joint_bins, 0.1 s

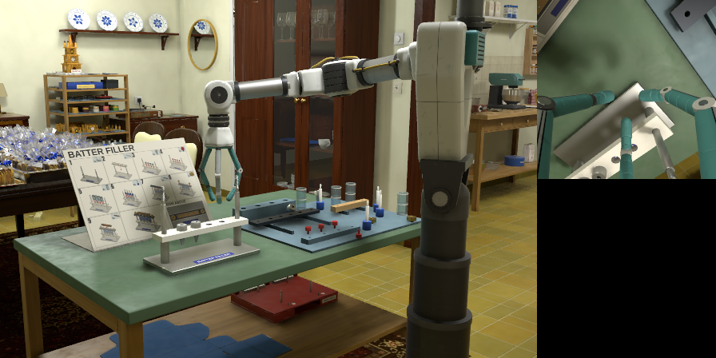R joints 79 28 -87 63 -96 84 39, 640 -125 131, -2 2 -100, -100 8 2, 37, tips 0 -25 199, 22 12 200, -21 12 199. Torso joints 461. Base. Camera -200 1322 507, 42 -89 -19, -90 -43 0

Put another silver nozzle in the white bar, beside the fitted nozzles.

127 138 128 134 128 127 121 53 128 128 128 128 128 128 128 128 128 128 128 128 128
